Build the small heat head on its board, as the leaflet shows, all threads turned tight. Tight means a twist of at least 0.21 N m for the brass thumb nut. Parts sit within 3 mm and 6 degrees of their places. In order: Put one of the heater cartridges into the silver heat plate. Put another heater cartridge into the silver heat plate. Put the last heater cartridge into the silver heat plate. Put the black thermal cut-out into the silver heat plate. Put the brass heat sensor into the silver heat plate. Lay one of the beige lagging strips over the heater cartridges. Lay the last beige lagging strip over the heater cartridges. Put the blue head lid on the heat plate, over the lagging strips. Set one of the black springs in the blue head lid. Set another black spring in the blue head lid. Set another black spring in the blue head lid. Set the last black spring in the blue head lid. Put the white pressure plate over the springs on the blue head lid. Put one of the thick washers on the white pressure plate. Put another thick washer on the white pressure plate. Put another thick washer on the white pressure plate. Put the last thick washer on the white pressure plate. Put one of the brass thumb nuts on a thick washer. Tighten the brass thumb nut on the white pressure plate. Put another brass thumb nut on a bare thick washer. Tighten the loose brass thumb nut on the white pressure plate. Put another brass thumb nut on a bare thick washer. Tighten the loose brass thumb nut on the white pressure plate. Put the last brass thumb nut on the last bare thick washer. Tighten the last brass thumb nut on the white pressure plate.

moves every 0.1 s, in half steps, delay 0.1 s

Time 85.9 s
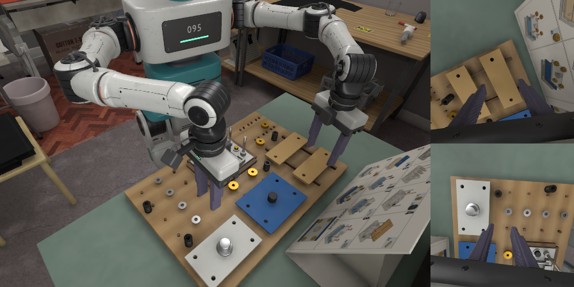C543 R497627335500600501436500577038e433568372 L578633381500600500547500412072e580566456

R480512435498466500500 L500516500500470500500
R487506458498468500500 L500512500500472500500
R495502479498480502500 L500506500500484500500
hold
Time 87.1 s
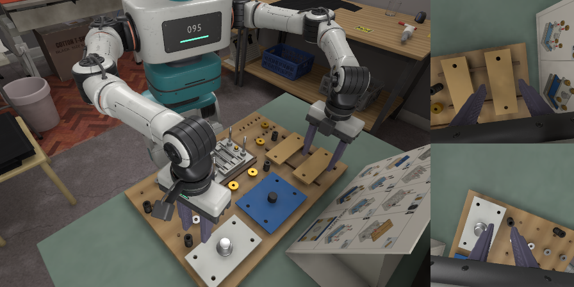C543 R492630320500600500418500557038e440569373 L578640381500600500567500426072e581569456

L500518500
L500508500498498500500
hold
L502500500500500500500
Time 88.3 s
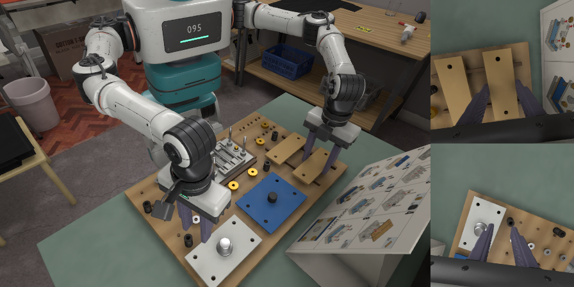C543 R492630320500600500418500557038e440569373 L578645381500600500568500426057e581571456

L496464500500500500490
L478446499
L456434501
L432436500e485458494
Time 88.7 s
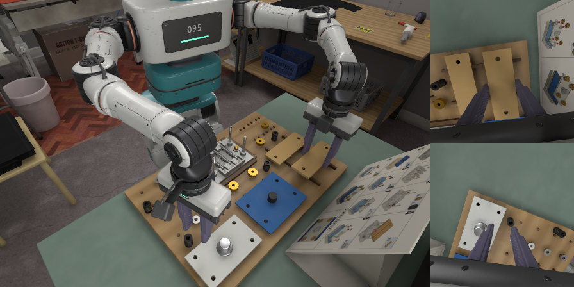C543 R492630320500600500418500557038e440569373 L575635381500600499568500427057e581568456

L415450502
L403464500
L397472499
L397482501
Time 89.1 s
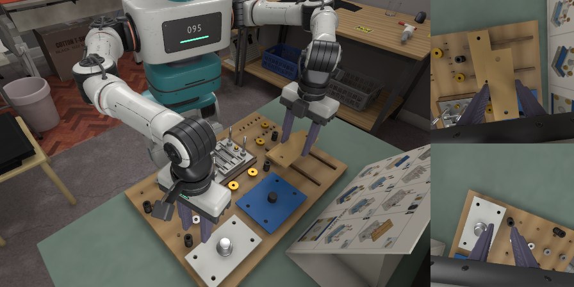C543 R492630320500600500418500557038e440570373 L558626381500600499568499427057e577560454

L397488499
L395492499
L395494499
L401496500
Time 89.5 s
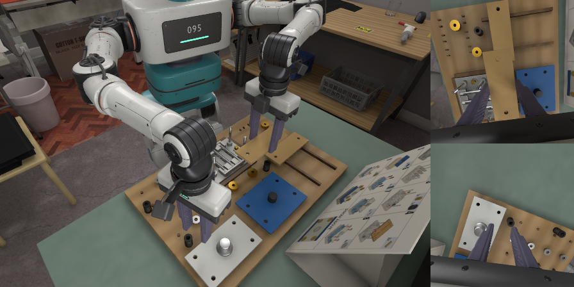C543 R492630320500600500418500557038e440570373 L535623381500600500568500427057e569557448

L409498501
L432500500
L456500501
L478500499
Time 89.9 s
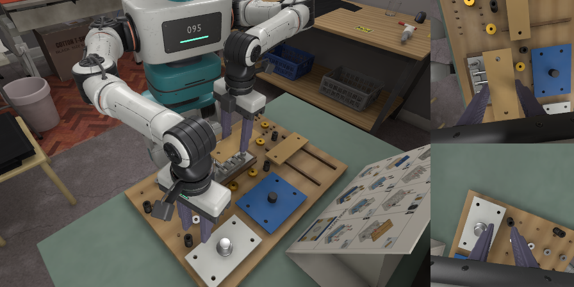C543 R492630320500600500418500557038e440570373 L516622381501600500568499427057e559556443

hold
L500500500
hold
hold
L502508500
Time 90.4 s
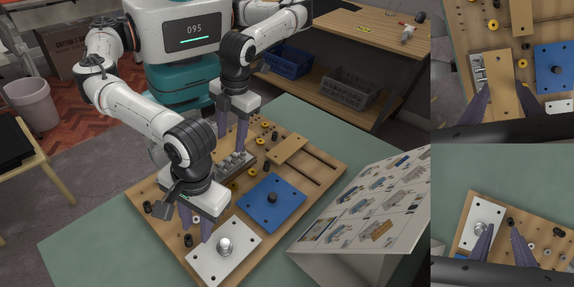C543 R492630320500600500418500557038e440570373 L513622381500600500568500426057e557556442

L502514500
L500516500
L500516500
L500526500
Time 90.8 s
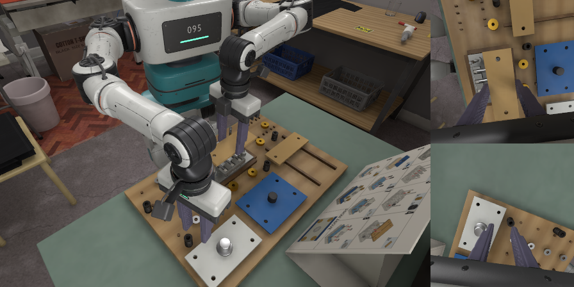C543 R492630320500600500418500557038e440570373 L513625381500600500568500427057e558558442

L500538500
L500548500
L500552500
L500544500
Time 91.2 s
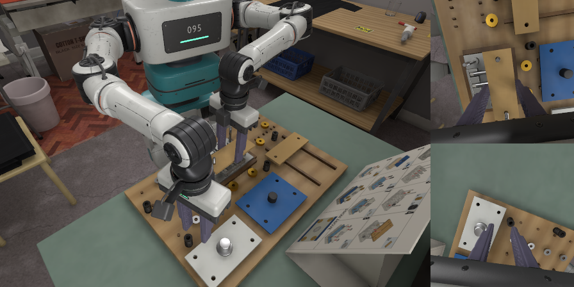C543 R492630320500600500418500557038e440570373 L513634381500600500568500426057e558562441

L500530500
L500516500
hold
hold
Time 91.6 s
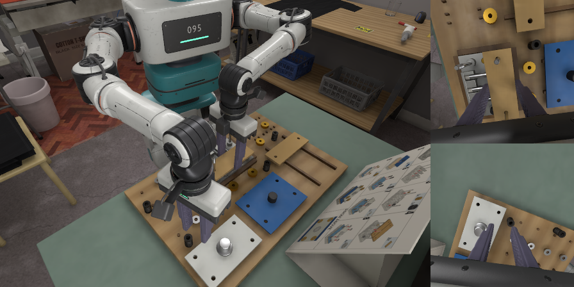C543 R492630320500600500418500557038e440570373 L513640381500600500568500426057e559565440

hold
L500498500500500500511
hold
hold
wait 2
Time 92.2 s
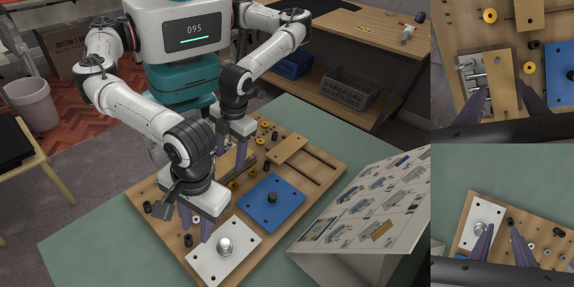C543 R492630320500600500418500557038e440570373 L513640381500600500568500426068e559565440

hold
L500494500
L500480500e498484502
L508462503e503472506
L521444509
L540440515500500500504
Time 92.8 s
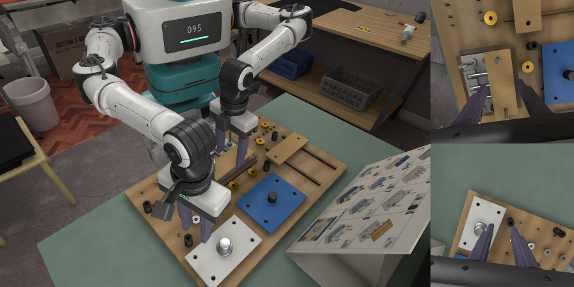C543 R492630320500600500418500557038e440570373 L513636381500600500568500426068e559562441

L562446524
L577456530
L583470532
L586486535
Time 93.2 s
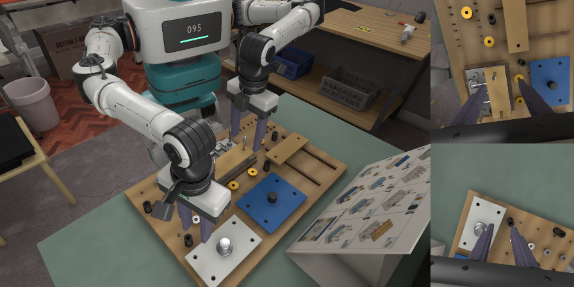C543 R492630320500600500418500557038e440570373 L524625385500600499568499427072e569556449

L586500535
L587516533
L583532532
L573544529
